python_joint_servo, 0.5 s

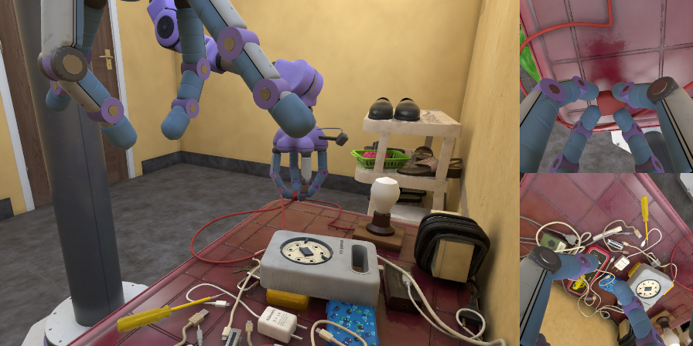R joints 29 15 80 68 -140 -31, 629 -385 850, 0 0 -100, 13 99 0, 33, tips 0 -27 178, 143 0 160, 0 26 179, -143 0 160. L joints 28 -10 48 17 -88 154, 622 140 611, 3 -1 -100, 52 -85 2, 26, tips 0 24 180, 25 -2 180, 1 -22 179, -27 0 180. Camera 831 -609 893, -37 88 -29, 92 39 1
right.servo_j([0.506, 0.270, 1.389, 1.193, -2.445, -0.547])
right.gripper.move(0.033)
right.move_thumb(0.000, -0.027, 0.178)
right.move_index(0.143, 0.000, 0.160)
right.move_middle(0.000, 0.026, 0.179)
right.move_ring(-0.143, 0.000, 0.160)
left.servo_j([0.482, -0.176, 0.831, 0.292, -1.533, 2.687])
left.gripper.move(0.026)
left.move_thumb(0.000, 0.024, 0.180)
left.move_index(0.025, -0.002, 0.180)
left.move_middle(0.001, -0.022, 0.179)
left.move_ring(-0.027, 0.000, 0.180)

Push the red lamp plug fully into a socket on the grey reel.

right.servo_j([0.506, 0.269, 1.390, 1.192, -2.445, -0.547])
right.gripper.move(0.034)
right.move_index(0.147, 0.000, 0.157)
right.move_ring(-0.147, 0.000, 0.157)
left.servo_j([0.480, -0.180, 0.851, 0.299, -1.564, 2.700])
left.gripper.move(0.011)
left.move_thumb(0.000, 0.009, 0.172)
left.move_index(0.002, 0.000, 0.168)
left.move_middle(0.000, -0.003, 0.168)
left.move_ring(-0.004, 0.000, 0.168)
